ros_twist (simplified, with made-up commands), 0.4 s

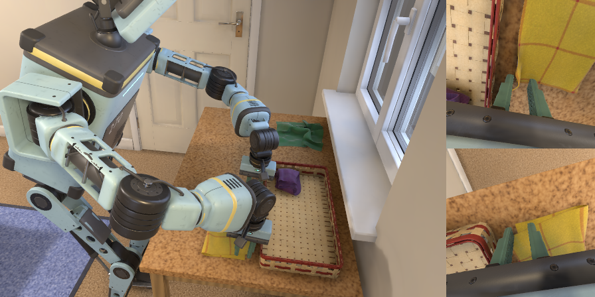R 527 -254 780, -10 0 -99, -99 2 10, 24. L 533 8 781, -10 0 -99, -99 2 10, 24. Base. Camera 544 -883 1561, -11 82 -57, 99 14 2

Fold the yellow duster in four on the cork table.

right_twist: {linear: {x: -0.044, y: 0.005, z: 0.123}, angular: {x: -0.05, y: -0.15, z: -0.68}}
right_gripper: {position: 0.024}
left_twist: {linear: {x: -0.011, y: 0.110, z: 0.149}, angular: {x: -0.01, y: -0.12, z: 0.00}}
left_gripper: {position: 0.024}
cmd_vel: {linear: {x: 0.000, y: 0.000}, angular: {z: 0.000}}
